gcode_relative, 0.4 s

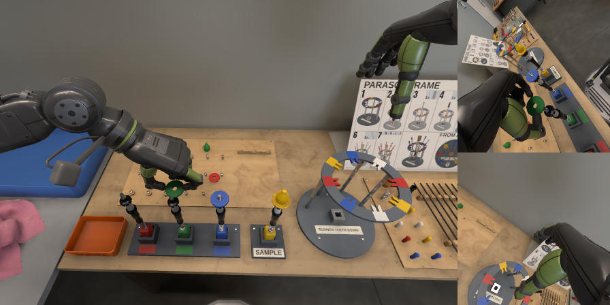R 423 -253 412, 0 0 -100, 100 0 0, 96, tips 15 -12 123, 21 106 124, 4 106 125, -13 107 122, -28 104 102. L 337 106 238, 0 0 -100, 2 100 0, 20, tips 17 -22 107, 17 -69 108, 6 -45 66, -10 -42 59, -22 -41 54. Base. Head 0 49. Camera 100 -1 619, 66 0 -75, 0 -100 0

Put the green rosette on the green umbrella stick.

T2 G91 G1 X-6.5 Y6.7 Z-1.8 A0.5 B0.0 C0.0 S16.6
